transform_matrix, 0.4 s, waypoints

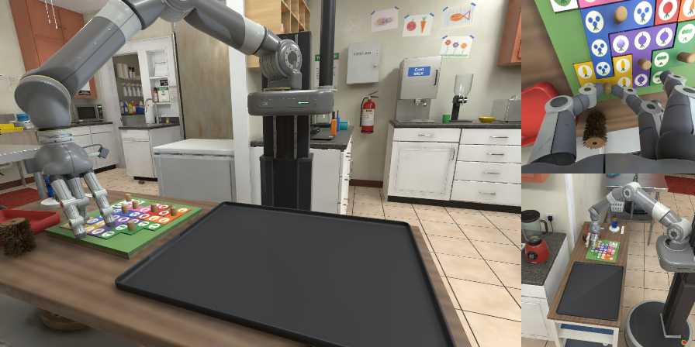R 594 -397 47, 0 5 -100, 36 93 5, 10, tips 0 -19 175, 30 95 176, 0 14 178, -30 95 176. Base. Camera 1045 170 292, -94 -24 -25, -24 97 -3
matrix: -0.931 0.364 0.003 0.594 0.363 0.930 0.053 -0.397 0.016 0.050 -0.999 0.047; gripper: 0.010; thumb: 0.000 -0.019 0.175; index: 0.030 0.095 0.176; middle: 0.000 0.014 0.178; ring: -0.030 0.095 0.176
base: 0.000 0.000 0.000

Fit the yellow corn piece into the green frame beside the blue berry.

matrix: -0.931 0.364 0.003 0.591 0.364 0.930 0.053 -0.395 0.016 0.050 -0.999 0.065; gripper: 0.033; thumb: 0.000 -0.034 0.175; index: 0.030 0.110 0.168; middle: 0.000 0.030 0.178; ring: -0.030 0.110 0.168
